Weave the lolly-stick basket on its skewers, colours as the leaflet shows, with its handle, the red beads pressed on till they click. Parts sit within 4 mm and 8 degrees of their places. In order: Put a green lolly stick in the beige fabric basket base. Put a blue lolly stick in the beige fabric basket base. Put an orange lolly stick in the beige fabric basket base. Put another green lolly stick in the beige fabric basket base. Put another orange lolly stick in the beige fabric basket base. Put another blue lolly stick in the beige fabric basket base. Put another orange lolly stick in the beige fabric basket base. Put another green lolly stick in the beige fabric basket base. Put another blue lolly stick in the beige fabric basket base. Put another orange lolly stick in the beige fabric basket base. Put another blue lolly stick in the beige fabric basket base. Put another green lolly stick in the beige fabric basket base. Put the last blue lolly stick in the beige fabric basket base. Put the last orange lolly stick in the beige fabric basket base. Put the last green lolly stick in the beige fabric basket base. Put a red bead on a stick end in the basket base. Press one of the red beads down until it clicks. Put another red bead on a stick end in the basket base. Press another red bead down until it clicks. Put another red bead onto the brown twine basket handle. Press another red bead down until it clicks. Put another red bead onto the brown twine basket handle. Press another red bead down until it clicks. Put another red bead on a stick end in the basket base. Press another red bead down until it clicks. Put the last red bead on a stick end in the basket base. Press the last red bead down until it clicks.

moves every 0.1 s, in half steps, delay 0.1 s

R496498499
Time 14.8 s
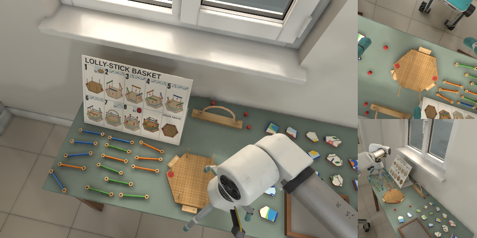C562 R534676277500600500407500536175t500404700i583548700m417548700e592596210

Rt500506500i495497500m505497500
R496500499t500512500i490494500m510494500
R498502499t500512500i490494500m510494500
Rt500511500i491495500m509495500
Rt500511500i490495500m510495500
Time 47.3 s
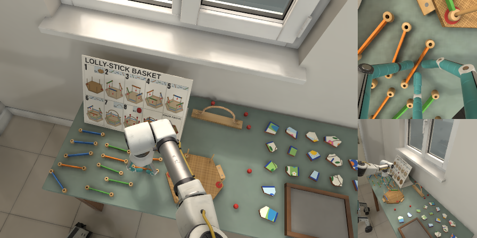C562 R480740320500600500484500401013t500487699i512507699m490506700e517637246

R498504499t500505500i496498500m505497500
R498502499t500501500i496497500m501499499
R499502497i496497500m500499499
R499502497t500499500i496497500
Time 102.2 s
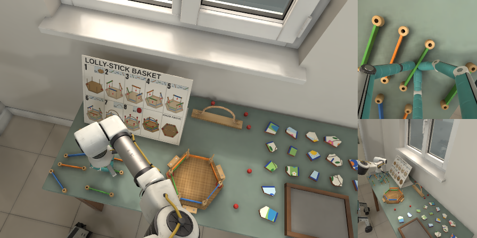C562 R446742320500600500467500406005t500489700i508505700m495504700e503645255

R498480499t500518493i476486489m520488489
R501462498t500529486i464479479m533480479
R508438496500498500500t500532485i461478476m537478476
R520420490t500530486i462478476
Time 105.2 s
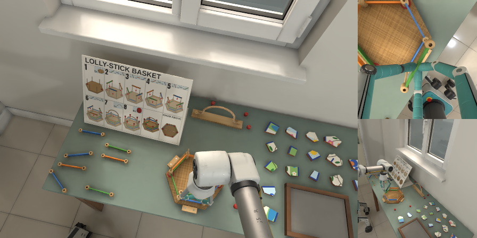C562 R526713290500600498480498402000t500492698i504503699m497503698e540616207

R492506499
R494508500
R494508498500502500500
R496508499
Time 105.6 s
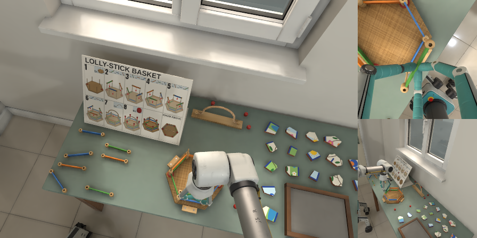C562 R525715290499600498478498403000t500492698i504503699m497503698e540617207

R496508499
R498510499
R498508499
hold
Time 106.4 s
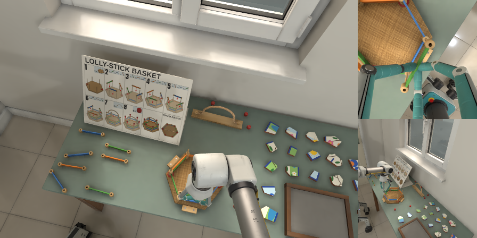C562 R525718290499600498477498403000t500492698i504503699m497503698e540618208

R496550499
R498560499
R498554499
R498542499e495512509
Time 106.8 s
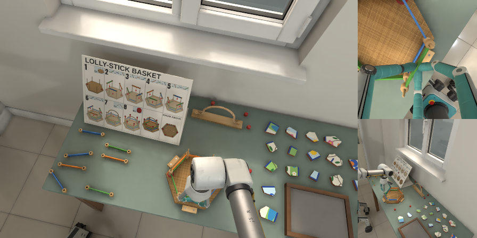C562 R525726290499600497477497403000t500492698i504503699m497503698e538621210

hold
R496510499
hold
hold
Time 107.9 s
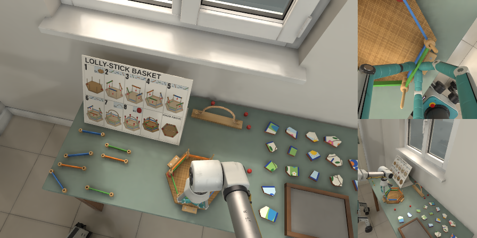C562 R525730290499600498477498403005t500490698i507505699m495505699e538622211

R489480501t500490500i509505500m489505500
R476468502t500489501i510505500m486506500
R446466509t500493502m491504501
R415472513500498500500t500500501i503501500
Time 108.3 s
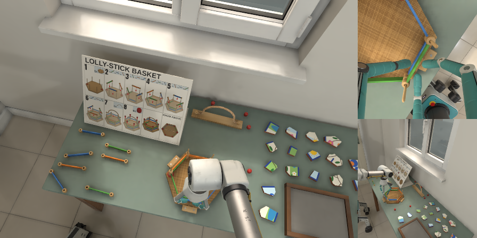C562 R522726290499600498477498403028t500479699i516510699m483510699e538621211

R386482518500494500500
R369490519500490500500t500501500
R359494522500486500500
R358496521500486500500
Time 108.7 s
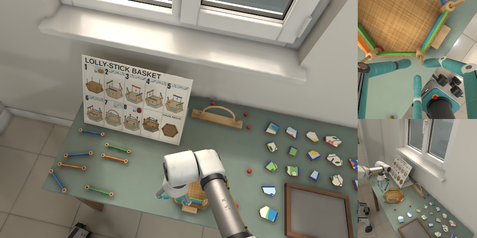C562 R503724294499600498482498402027t500480699i517510699m482510699e536624217

R358496526502486501500
R359498528502486501500
R360498533502486501500
R361498537500486500500e449530586
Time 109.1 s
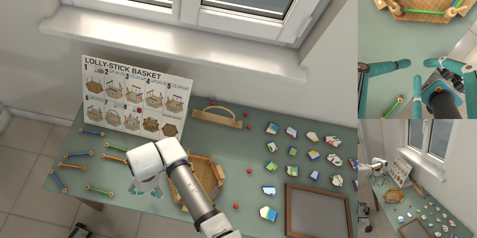C562 R480724298499600499490499401027t500480699i517510699m482510699e530630229

R362498544501488498500e441528592
R365496549501488498500e434526594
R367498554503486499500e428526594
R370498559502486501500
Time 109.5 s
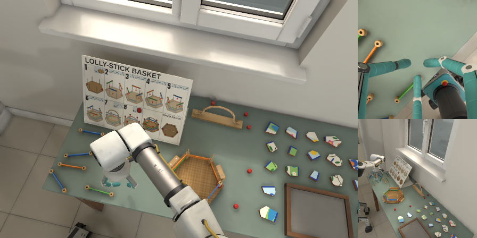C562 R459724306500600499497499400027t500480699i517510699m482510699e520634245

R372498564502486501500
R373496569502486501500
R376498572503486499500
R377502574503486499500
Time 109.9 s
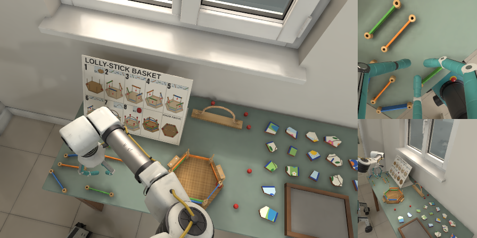C562 R439724317500600499505499400027t500480699i517510699m482510699e505637260

R379510575503488499500
R383518572502488501500
R397530562
R417540550502494501500
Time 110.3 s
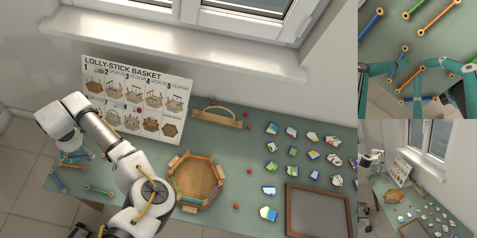C562 R420727329500600500511500401027t500480700i517510699m482510699e486639272

R447544533
R471540518
R487526506
hold
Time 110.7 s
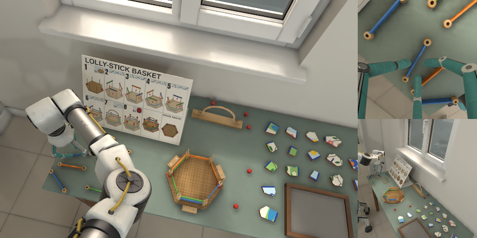C562 R414734334500600500513500401027t500480700i517510699m482510699e477641274

hold
hold
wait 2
R498516499t500503500i498499500m502498500
R498532499t500505500i497498500m504497500
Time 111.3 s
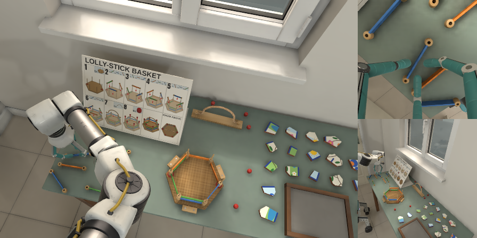C562 R413735334500600500513500401027t500480700i517510699m483510700e477642274

R498538499t500505500i497498500m504498500
R497532497t500505500i497498500m505498500
R498520499t500505500i497498500m504498500
R496512499500498500500t500505500i497498500m504497500
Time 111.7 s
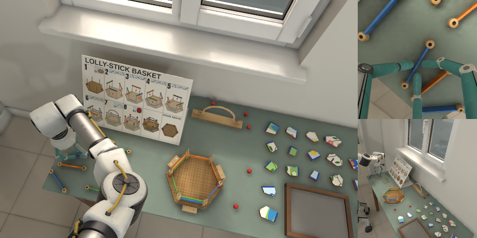C562 R414740334500600500513500401015t500487700i513507699m488507700e475644273

R498506499t500505500i497498500m504497500
Rt500505500i497498500m504497500
R498502499t500500499i496498501m500500499
R498502499t500499499i496498500m499500499
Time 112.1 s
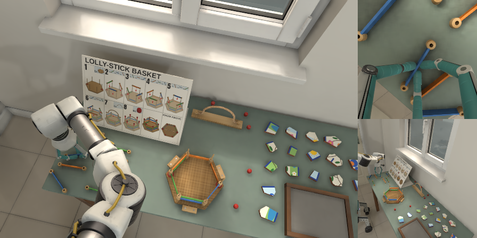C562 R413741334500600500513500401007t500491700i510506699m492505700e475644273

Ri495497500m499500500
R498496499i495496499
R499480497t500511496i487491494m513492495
R501460498t500524490i474484485m528484486
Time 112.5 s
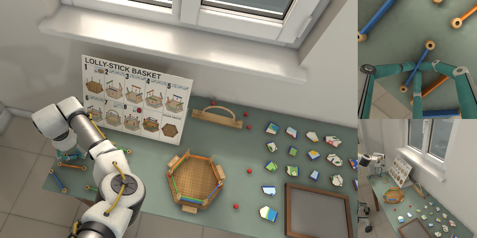C562 R413742334500600500513500401005t500489699i504503700m491505700e475644273

R511434498501504498500t500533484i465478477m537478477
R525416496500508500500t500531485m535479478
R551404492500518500500i466477477m535479478
R577400490500528500500i465477476
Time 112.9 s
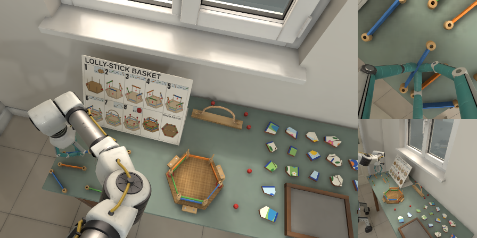C562 R416732333500600500511500401000t500493697i502504698m495504698e482640274

R602408486498536499500
R617420485498540499500
R629434482497544501500i465477477
R633444482497544501500
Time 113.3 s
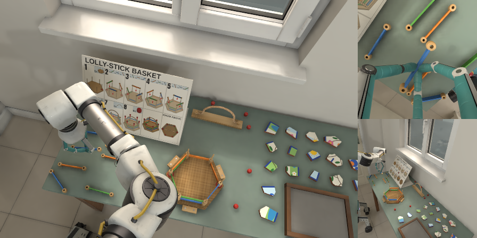C562 R432718331500600501491501400000t500493697i502504698m495504698e498634268

R637454481498546499500
R639462482498544499500
R641468483498544499500
R642472481498544499500
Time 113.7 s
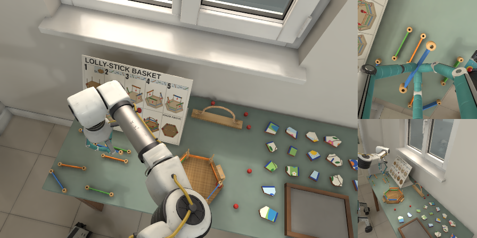C562 R455710329499600500467500406000t500493697i502504698m495504698e512630258

R642476481498546499500
R644480481498546499500
R644484481500546500500t500529487
R644486481500544500500
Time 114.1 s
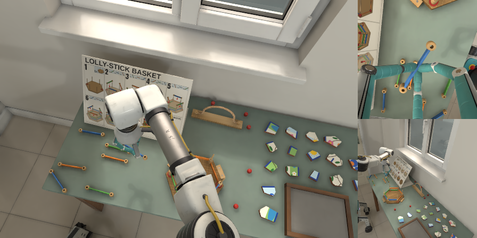C562 R478707326499600499444499417000t500493697i502504698m495504698e522627247

R644488481500544500500
R644490481498544499500
R644492481498544499500
R646494482498544499500
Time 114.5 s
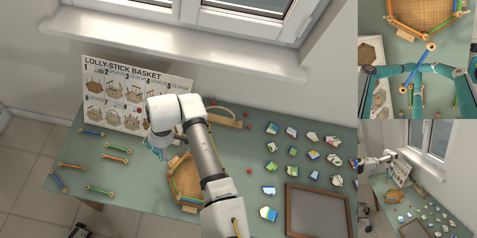C562 R502706323498600499425498434000t500493698i502504698m495504698e529624238

R644494481501546498500
R644496479501544498500
R644500479501542498500
R639504482500536500500
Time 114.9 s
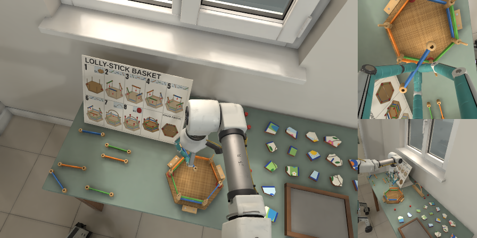C562 R526705320498600499411498454000t500493698i502504698m495504698e533621232

R622512484500526500500
R600518485
R567524489501506498500
R538526494
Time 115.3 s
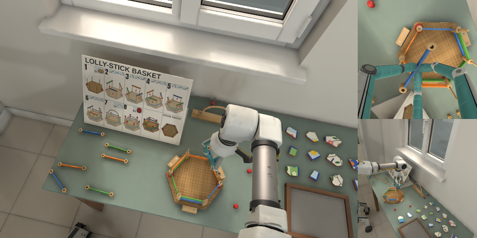C562 R545708318497600499406497467000t500493698i502504698m495504698e533621231

R514520496
hold
hold
hold
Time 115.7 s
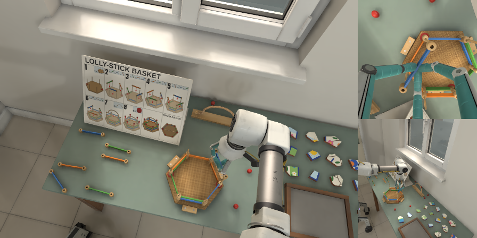C562 R549711317498600499405498467000t500493698i502504698m495504698e533622231

hold
R496498499
R496502499500498500500
R496504499500496500500
R496508499
R498508499
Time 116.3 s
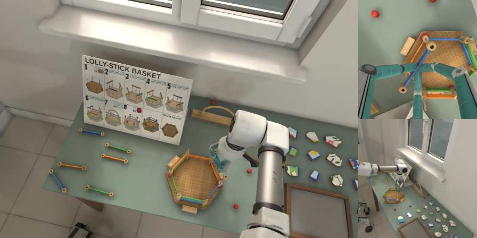C562 R549712317498600499406498466000t500493698i502504698m495504698e532622231

R499510497
R499508497
R497508497
R496508499
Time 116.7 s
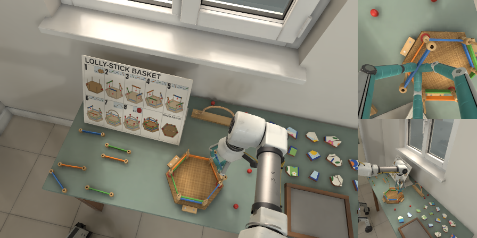C562 R549714317498600499406498466000t500493698i502504698m495504698e532623231

R496510499
R498510499
R498510499
R498506499
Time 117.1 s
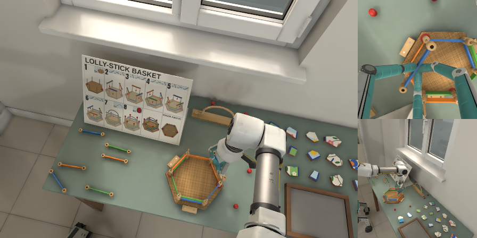C562 R549716317498600499406498466000t500493698i502504698m495504698e532624232

hold
hold
hold
R496514499
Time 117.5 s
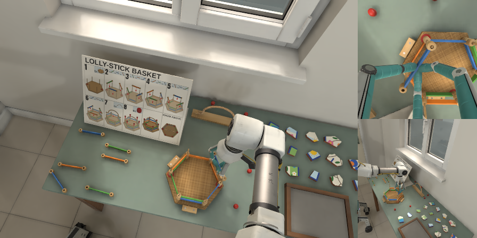C562 R549717317498600499406498466000t500493698i502504698m495504698e531624232

R496530499
R497550497
R497560497
R497556497
